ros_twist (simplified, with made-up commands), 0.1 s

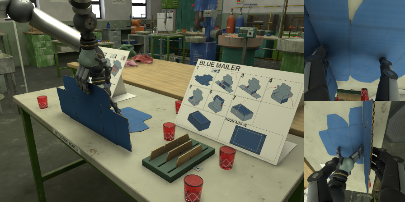R 556 -44 977, 17 14 -98, -98 3 -17, 79, tips 0 -49 145, 23 47 147, 0 48 147, -23 46 147. L 621 20 801, -4 -26 -97, 100 0 -4, 126, tips 0 76 145, 23 -73 147, 0 -75 146, -23 -76 146. Base. Camera 98 -822 1220, 65 68 -33, 72 -69 -1

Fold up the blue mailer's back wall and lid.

right_twist: {linear: {x: -0.251, y: 0.001, z: -0.057}, angular: {x: 0.00, y: -0.11, z: -0.04}}
right_gripper: {position: 0.080}
right_thumb: {thumb_x: 0.000, thumb_y: 0.000, thumb_z: 0.000}
right_index: {index_x: 0.000, index_y: 0.012, index_z: -0.004}
right_middle: {middle_x: 0.000, middle_y: 0.000, middle_z: 0.000}
right_ring: {ring_x: 0.000, ring_y: 0.000, ring_z: 0.000}
left_twist: {linear: {x: 0.000, y: 0.000, z: 0.000}, angular: {x: 0.00, y: 0.00, z: 0.00}}
left_gripper: {position: 0.126}
left_thumb: {thumb_x: 0.000, thumb_y: 0.000, thumb_z: 0.000}
left_index: {index_x: 0.000, index_y: 0.000, index_z: 0.000}
left_middle: {middle_x: 0.000, middle_y: 0.000, middle_z: 0.000}
left_ring: {ring_x: 0.000, ring_y: 0.000, ring_z: 0.000}
cmd_vel: {linear: {x: 0.000, y: 0.000}, angular: {z: 0.00}}
